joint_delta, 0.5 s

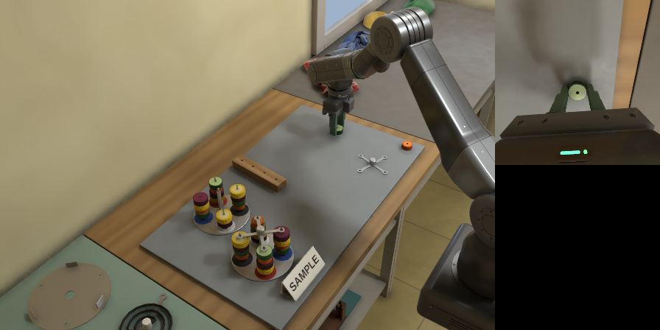R joints 25 64 55 0 61 -25, 630 -333 24, 0 0 -100, 0 -100 0, 36. Torso joints 449. Base. Camera -3 862 983, 50 -59 -63, -79 -60 -6

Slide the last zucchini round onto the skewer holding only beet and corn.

R489463512500525511498 B500500500
